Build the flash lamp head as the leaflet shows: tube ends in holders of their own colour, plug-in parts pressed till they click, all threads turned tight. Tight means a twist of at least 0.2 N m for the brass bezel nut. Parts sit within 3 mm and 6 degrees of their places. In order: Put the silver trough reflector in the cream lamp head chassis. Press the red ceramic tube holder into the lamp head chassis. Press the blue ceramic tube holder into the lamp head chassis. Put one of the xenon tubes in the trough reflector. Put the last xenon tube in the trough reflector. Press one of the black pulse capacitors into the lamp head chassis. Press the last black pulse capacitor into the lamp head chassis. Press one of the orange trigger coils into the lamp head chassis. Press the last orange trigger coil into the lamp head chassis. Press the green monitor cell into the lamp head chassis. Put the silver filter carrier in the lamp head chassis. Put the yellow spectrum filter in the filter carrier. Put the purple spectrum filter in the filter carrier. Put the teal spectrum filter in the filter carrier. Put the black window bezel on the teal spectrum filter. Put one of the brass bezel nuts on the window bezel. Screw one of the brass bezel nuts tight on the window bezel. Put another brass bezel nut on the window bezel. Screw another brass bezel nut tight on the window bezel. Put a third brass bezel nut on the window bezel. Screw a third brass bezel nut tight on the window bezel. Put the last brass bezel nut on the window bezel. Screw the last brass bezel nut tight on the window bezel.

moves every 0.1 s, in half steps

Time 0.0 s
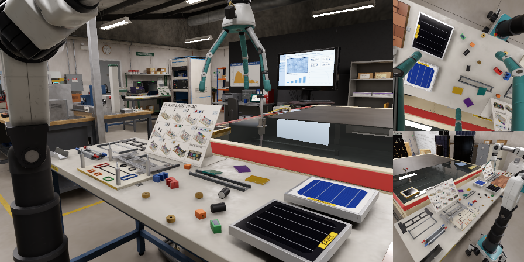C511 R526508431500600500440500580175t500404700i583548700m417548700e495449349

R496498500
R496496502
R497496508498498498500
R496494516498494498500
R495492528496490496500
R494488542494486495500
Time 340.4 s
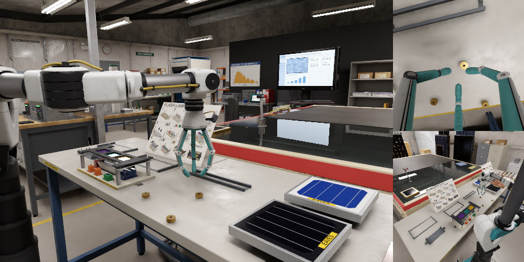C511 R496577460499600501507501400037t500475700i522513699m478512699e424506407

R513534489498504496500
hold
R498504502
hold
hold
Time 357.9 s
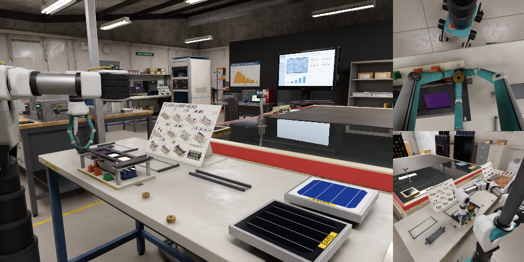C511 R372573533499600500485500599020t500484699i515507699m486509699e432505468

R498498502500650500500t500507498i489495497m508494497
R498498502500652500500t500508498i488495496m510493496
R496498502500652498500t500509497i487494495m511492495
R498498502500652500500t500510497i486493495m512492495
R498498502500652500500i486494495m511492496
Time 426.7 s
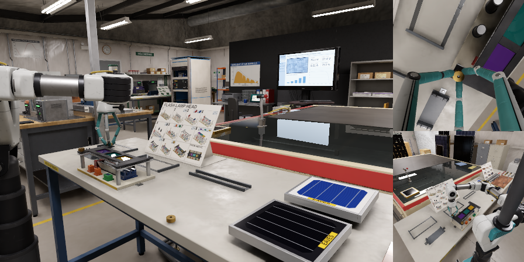C511 R395573558500600500425500434018t500484698i516505699m489508698e430508476

R493494493500560500500t501526490i457487479m532480483
R493494493498560500500
R493494493498560500500
R492494495498562500500t501526490i456488479m531479483
R492494495500562500500
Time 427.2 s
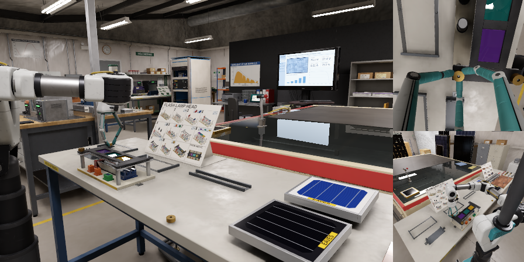C511 R395573558500600500405500470018t500483698i517504699m490508698e430509476

R492494495500562500500t501526490i455490479m529478483
R490494495500562500500e498516502
R490494495500558502500t501526490i454492479m527477484e498516502
R490494499500542502500t501526490i456493480m530474483e498512504
Rt501526490i459496481m531473481e500502502
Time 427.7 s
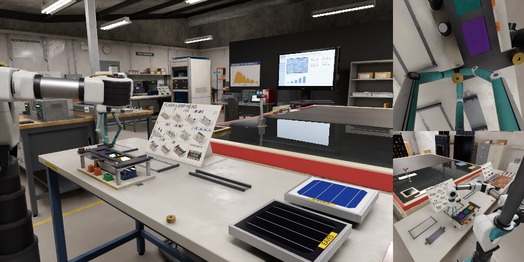C511 R395573557500600500400500507017t500484698i513501698m488511699e430511476

Rt501525490i460498482m530471481
Rt501524491i461499483m529471482
Rt501524491i461501483m528470482
R489496505500500500500t501524491m527469482
Rt501524491i460502483
Rt501524491i460503483m526468482
Rt501512496i480498493m515486493
Rt500501500i500499500m501500500
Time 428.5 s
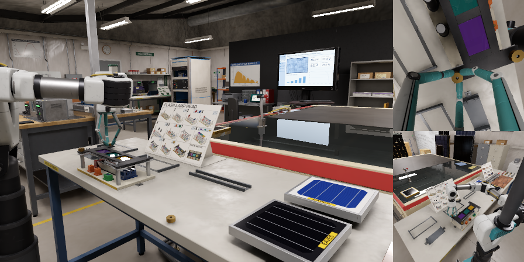C511 R395573557500600500400500509018t500483698i513502698m488510699e429510477

Rt500499500i501501500m499501500
Ri501502500m498501500
Rt500500499i500503500m497501500
R496498502t500500499i500502499m497502500
Rt500494500i508508500m491504500
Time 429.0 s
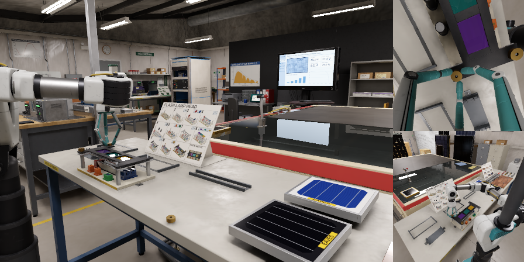C511 R394573557500600500400500509026t500478698i517503698m485512699e429510477

Rt500492501i509511501m492503500
Rt500491501i506509501m493501500
Rt500497501
R500498500t500502500
R504498500t500504500
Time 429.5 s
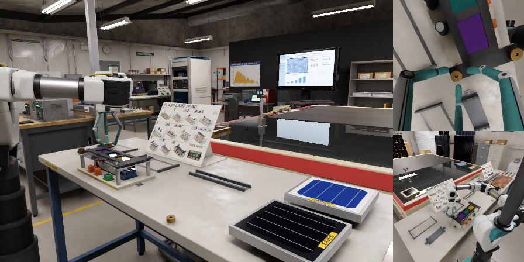C511 R394573557500600500400500509043t500470699i524514699m477514699e429510477

R506498499
hold
R502498500
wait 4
R498500502
hold
hold
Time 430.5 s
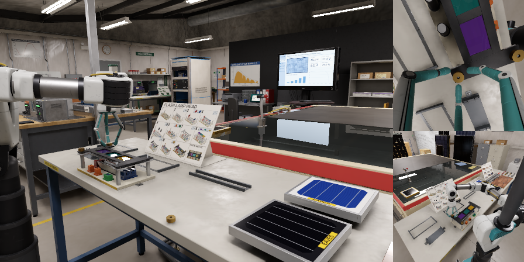C511 R395573557500600500400500509042t500473699i524514699m477514699e430510476

Rt500505500i496498500m505497500
Rt500510500i491495500m509494500
Rt500504499i495497499m506497499
Rt500516495i479488493m521488492
Rt500502500i499499500m502499500
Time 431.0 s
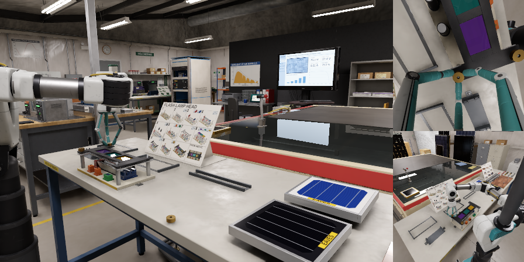C511 R395573557500600500400500509020t500483697i514508697m486509698e430510476

Rt500496502i504502502m498501501
Rt500509497i486492495m516491494
Rt500525489i468481484m533480483
Rt500532486i460477478m541476477
Rt500525490i467480483m534479482
Rt500522492i470481485m531480484
hold
Rm531479484
hold
R498498502500502500500t500527489i465478481m536476480
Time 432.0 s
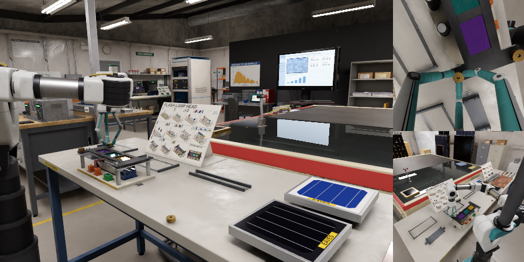C511 R395573557500600500400500509018t500485697i513508698m487509698e430510476

R496498502500516500500t500530487i461475477m540474476
R496498502500534500500t500531486i459475476m542473475
R496498502500546500500t500532486i459475475m542473474
R494498501500552500500i458476475m540472475
R494498501500554500500i456477475m537470476
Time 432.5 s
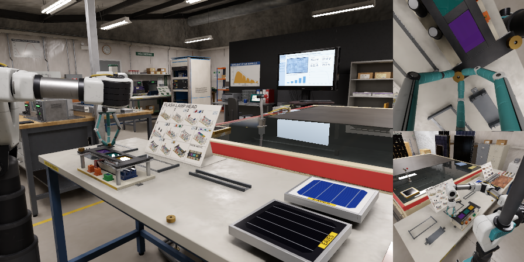C511 R395573558500600500404500529017t500484697i515505698m492512697e430511476

R494498501500554500500i455479475m534468477
R492498501500554500500i453481474m531466477
R492498501500554500500i452483475m528465478
R492498501500556500500i451485474m526464478
R490496501500552500500i450488475m524463479
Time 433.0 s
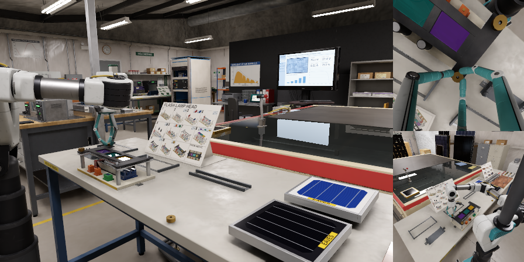C511 R394574557499600499424500565015t500483697i512498696m499513696e429512477

R493496505500540498500i453491477m522460479
Rt501532486i461496481m519459480
R510494519502510498500t500524490i473494487m514483490
Rt500522493i477497492m509485494
Rt500518495i482500495m504488497
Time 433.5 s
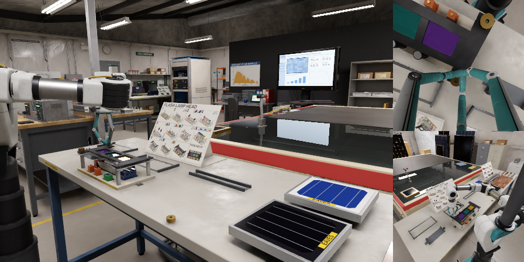C511 R393573556499600499433500575010t500488697i505491693m512504691e429512477

R506496519t500515496i486503497m499490499
Rt500513496i491500498m496492500
Rt500502499i502507502m484499504
Rt500490501i516515505m472511507
Rt500487502i520518506m468513508
Rt500488501i518518504m465508507
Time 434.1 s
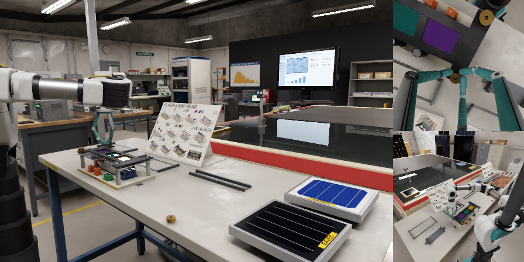C511 R394573558500600500434500575024t500477699i518504698m496513696e429512478

Rt500493501i506511502m471504505
Rt500498500i500505500m492499500
Rt500501500i498501500m502499500
Rt500502500m506498499
Rm504499500
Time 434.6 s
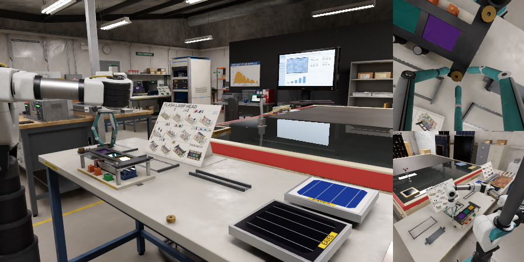C511 R394573558500600500433500574044t500472700i524514699m474514700e429512477

R498498500
R502498496
R503498494
hold
hold
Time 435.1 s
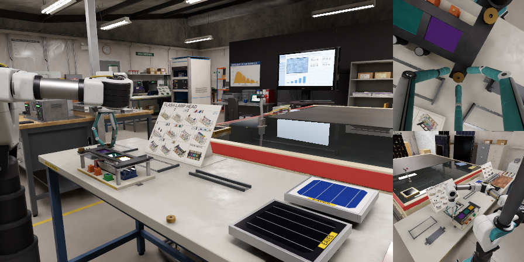C511 R395573557500600500433500574042t500472700i524514699m476514700e429512476

hold
hold
R498498502500460500500t500501500i499500500m501499500
R498498502500420500500t500508498i491495498m510495498
R498498502500386500500t500502500i498499500m502499500
R498500502500374500500t500505499i494496499m506496499
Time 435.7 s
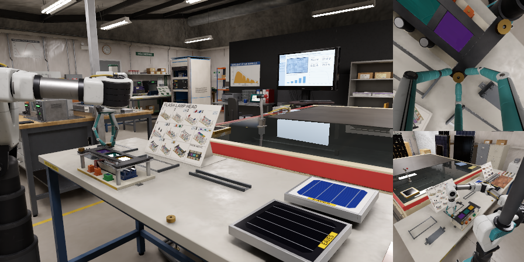C511 R395573557500600500413500549030t500478698i519511698m482511699e430511476

R498498502500370500500t500498501i503501501m497502501
R498498500500368500500
R498498500500368500500i503502501
R498498500500374500500
R496498502500408500500
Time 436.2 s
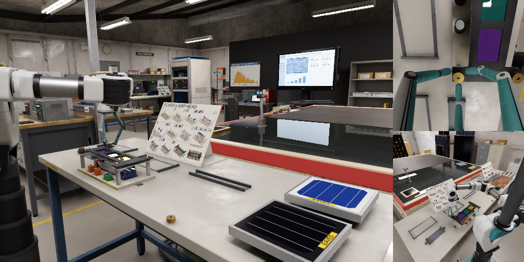C511 R395573557500600500407500462036t500476699i521512699m479512699e430509476

hold
hold
Rt500503500i498499500m502498500
Rt500505500i496498500m504497500
Ri496498500
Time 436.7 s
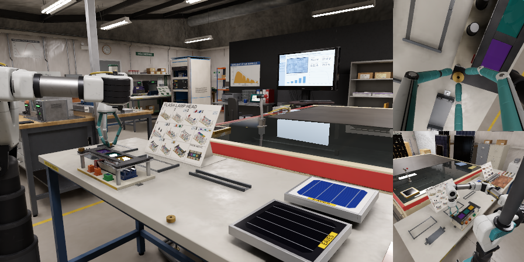C511 R395573557500600500418500443031t500479699i520511699m481511699e430509476

Rt500505500i496498500m504498500
Rt500501500i499499500m501499500
Rt500508498i489494497m511494497
Rt500515494i481489492m519489492
Rt500509497i489494496m512493496
Rt500509497i489494496m511493496
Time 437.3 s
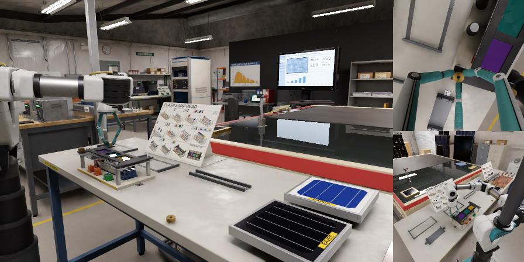C511 R395573557500600500418500443020t500484699i514508699m486509699e430509476

R498498500t500510497i488493496m512491495
Ri488492495
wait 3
R498498500500516498500t500513496i485491494m516489493
R496498500500532498500t500518494i479487491m522485490
R496498500500546498500t500519493i478487490m523484489
R494498499500552500500t500522492i474485488m525482487
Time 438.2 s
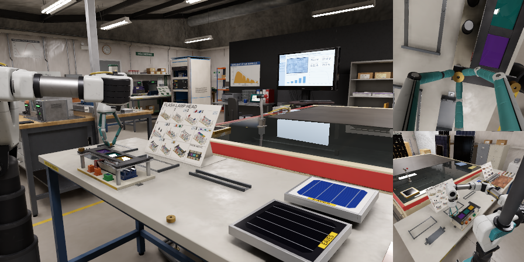C511 R395573557500600500410500457019t500484698i515506698m488509698e430509476

R494498499498554500500t500524491i470485486m527479486
R494498499498556500500t500528489i465484483m530478484
R492498497498556500500i463486483
R492498497500556500500t500527489i462488483m527480485
R492498495500556500500i461490483m524480486
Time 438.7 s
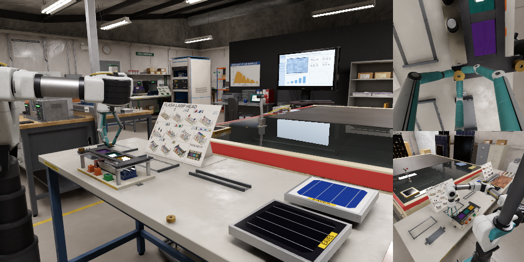C511 R395573558500600500401500489018t500484698i519502698m491508697e430510477

R490498495500554500500t500526490i460493484m522479487
R490498499500540500500i462495485m523476487
Rt500526490i465497486m525473485
Rt500525490i466500487m525472485
Ri466501487m523471485
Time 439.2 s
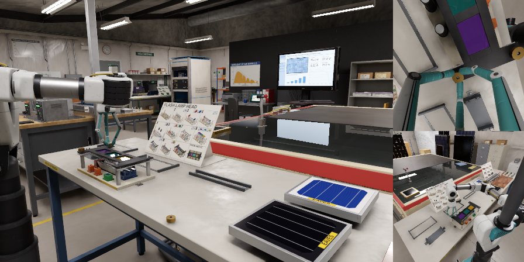C511 R395573557501600500401501513018t500484698i514500697m489510698e430510477

Ri465503487
Rm522470485
Rt500513496i484497495m513487494
Rt500499500i500499500m501500500
Ri501501500m499500500
Rt500499500i501502500m498501500
R494498501i500503500m497501500
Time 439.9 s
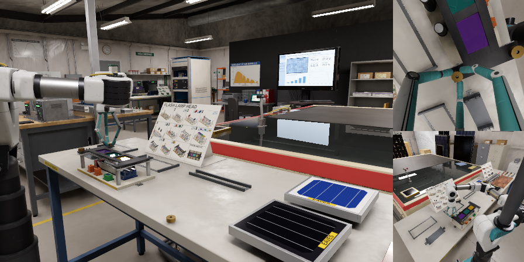C511 R394573558501600500401501514023t500480699i518499698m488511698e429510477

Rt500500499i501503499m497502500
Rt500493500i507510501m492503501
Rt500492500i508512501m491502501
Rt500492501i505510502
Rt500498501
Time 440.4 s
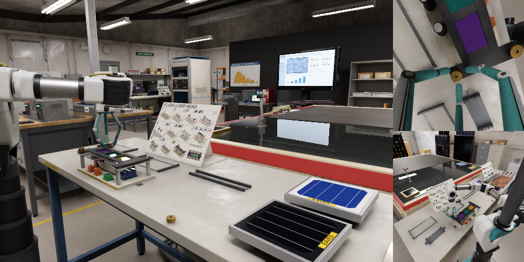C511 R394573558500600500401500514040t500472699i524510699m479514699e429510477

R500498500t500501500m498500500
R504498500
R506498499t500501500
hold
R502498500
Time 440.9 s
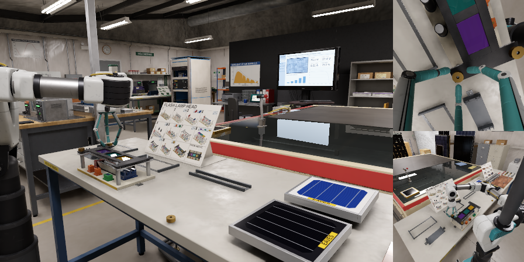C511 R395573557500600500401500514042t500472699i524513700m477514699e430510476

hold
hold
R500482496500498500500
R505468488500496500500t500502500i498499500m501499500
R520456464500488500500t500505499i493497498m505497499
R537458435500480500500t500502500i498500500m501499500
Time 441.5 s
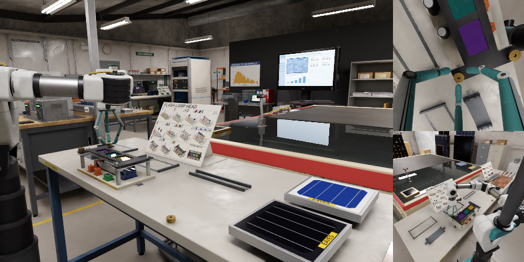C511 R396570555500600500401500512038t500474699i522512699m478513699e430508474

R556466403500470500500t500505499i494497499m506497499
R570474380500464500500t500499501i502501501m498501501
R577482369498460500500
R580488365498458500500
R580494363498458500500t500499500
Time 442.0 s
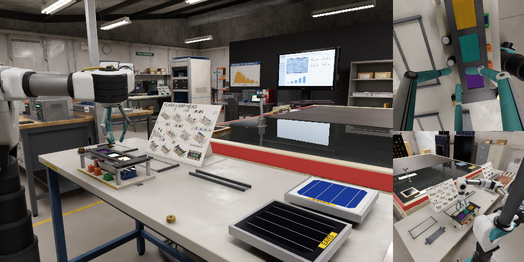C511 R410565533500600500401500488037t500475700i521512699m478513699e434506449

R580498363498458500500
R580498363498458500500
R580500363498458500500
R580502363498458500500
R580504363498458500500
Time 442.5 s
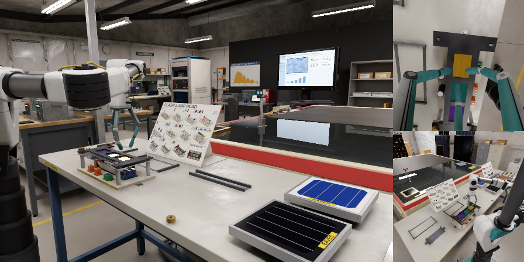C511 R427565506500600500408500460037t500475700i521512699m478513700e429506418

R580506363498456500500
R580506363500456500500
R580508363500458500500
R580508363500458500500
R580510363498458498500
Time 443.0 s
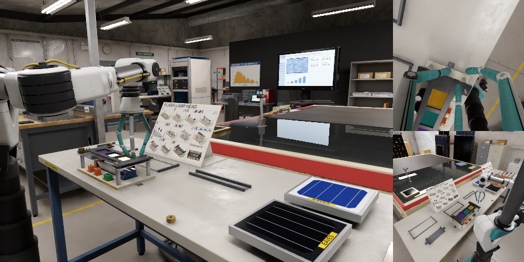C511 R444567478499600501424500435037t500475700i521512699m478513700e417507394

R580510363498456498500e439490424
R580512363498456498500
R580514363500458500500
R580518363500458500500
R580520363500458500500
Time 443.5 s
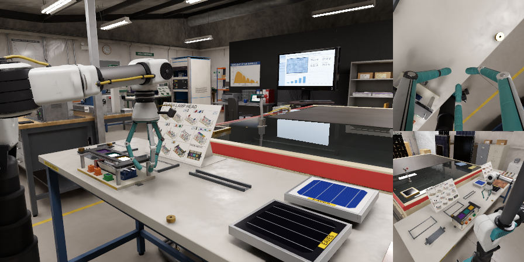C511 R460569454499600500444500417037t500475700i521512699m478513700e406505381

R580524365498458498500
R577526367498458498500
R570534378498462498500
R558542397500468498500
R541546428500478498500
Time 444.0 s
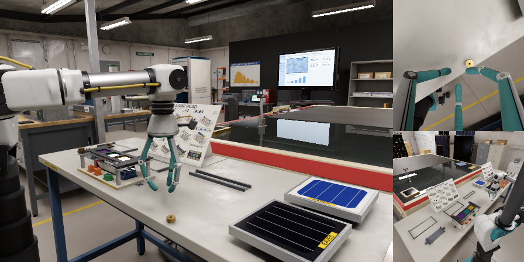C511 R477576426499600500471500404037t500475700i521512699m478513700e402506377

R522544456498486498500
R510532481
hold
hold
hold
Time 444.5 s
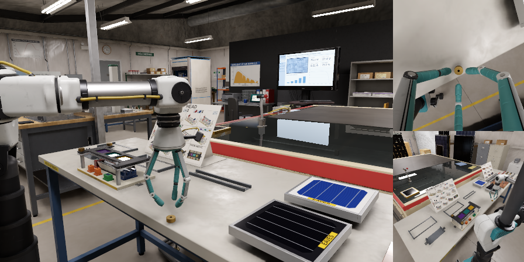C511 R480583420500600500477500403037t500475700i521512699m478513700e402508377

hold
R496496502
hold
hold
R496494502
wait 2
R496496502
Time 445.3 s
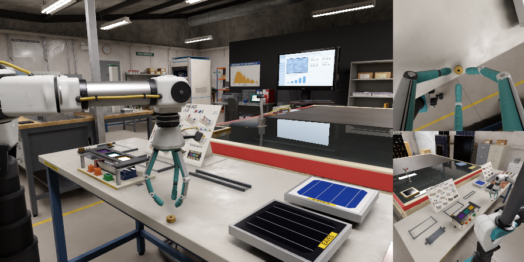C511 R480582420500600500477500403037t500475700i521512699m478513700e402508377

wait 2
R496504502
R496514502500502500500
R496528500
R496540500500504500500
R498546500
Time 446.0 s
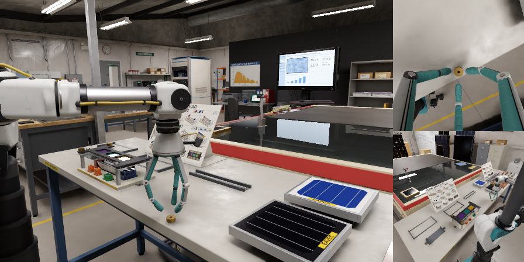C511 R480587420500600500475500403037t500475700i521512699m478513700e401509377

R496548500
R498542502500502498500
R498532502
R498518502
hold
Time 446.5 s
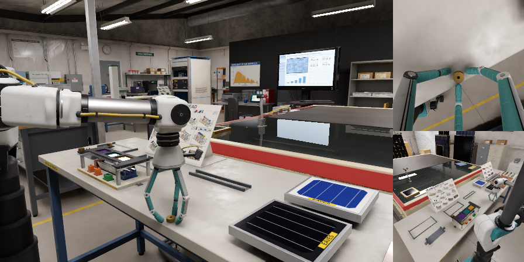C511 R480595420500600500474500403037t500475700i521512699m478513700e402511377

hold
Rt500503500i498499500m503499500
Rt500509500i493496500m507496500
Rt500502500i498499500m502499500
Rt500506498i492496498m507496498
Rt500503500i498499500m502499500
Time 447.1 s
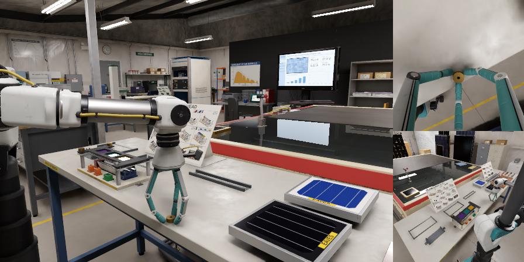C511 R480595420500600500474500403027t500480699i517510699m483510699e401511377

Ri496498500m504498500
Rt500499500i500499500m500499500
Rt500503498i494496498m506496498
Rt500506497i490494496m510494496
Rt500507498i491495497m509495497
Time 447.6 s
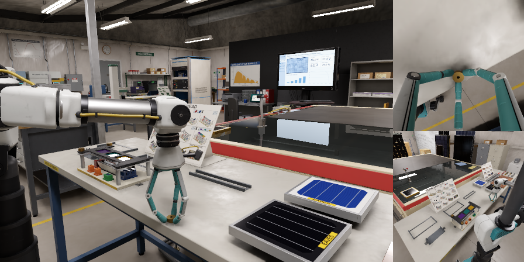C511 R480595420500600500474500403021t500482699i514508699m485508699e401511377

Rt500508498i491495497m509495497
Rt500507498
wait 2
R495478506500498500500
R493460511500490500500e504484500
R487440533500472500500
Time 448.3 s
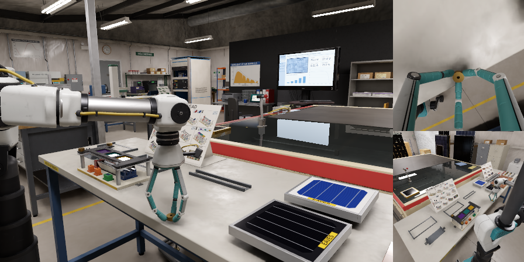C511 R480593420500600500476500403020t500483698i514508699m485508699e401510377

R478432556500450500500
R470434581500430500500
R464438597500416502500
R462446605500408502500
R461450609500404502500
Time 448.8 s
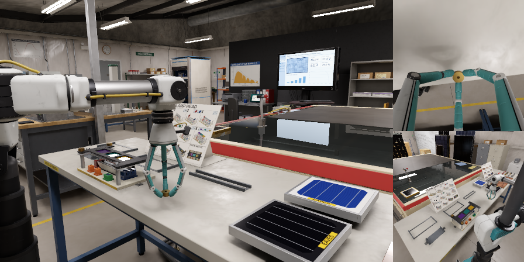C511 R475581435500600500521500402020t500483698i514508699m485508699e404507379

R461454609500404500500
R461458609502404500500
R459462609502404500500
R459462609500404502500
R459464610500404502500
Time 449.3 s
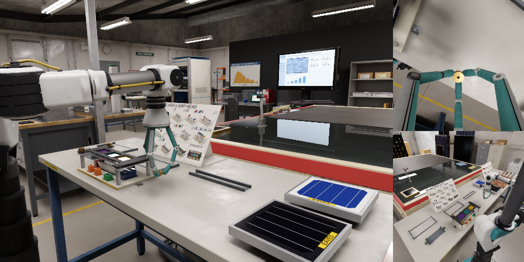C511 R467573456500600500577500436020t500483698i514508699m485508699e411507387

R461464611500404500500e541492552
R461466609502404500500e539490552
R461466609502404500500
R459468609500404500500
R459468609500404500500
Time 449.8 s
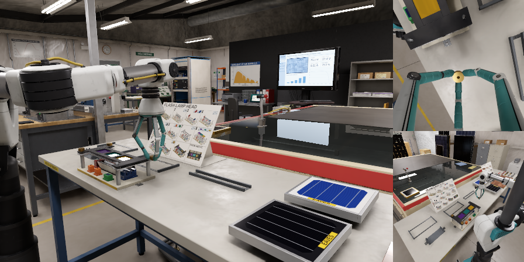C511 R460567478500600500600500498020t500483698i514508699m485508699e420505399

R459468609500404500500
R459468607502406500500
R462470603502410500500
R466474595502418500500
R472480576500434500500
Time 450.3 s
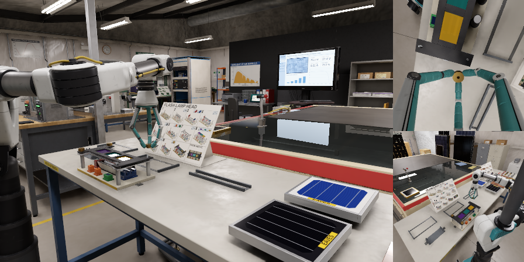C511 R453562497499600501585500553020t500483698i514508699m485508699e428504414

R478484556500450500500
R485490533500470500500i491493497m509496497
hold
R495496506
hold
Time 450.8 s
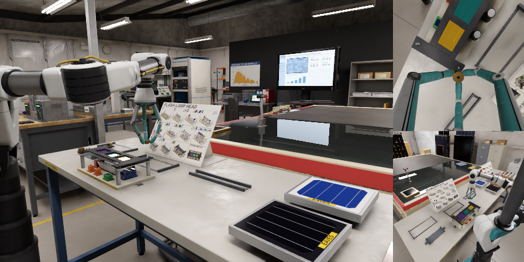C511 R449560506499600501566500575020t500483698i514508699m486509699e430503420

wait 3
R498498500
hold
Ri490494496m508494497
hold
R498498502
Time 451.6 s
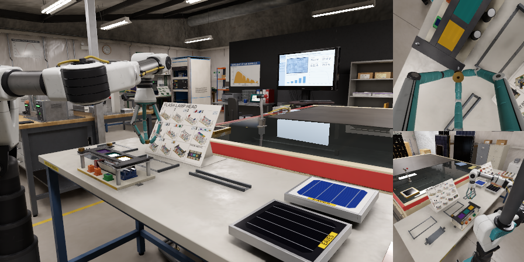C511 R450560505499600501566500575020t500483699i514508699m485508699e430503420

hold
hold
R496506502500496500500
R496514502500490498500
R496524502498484498500
R496532502498480498500
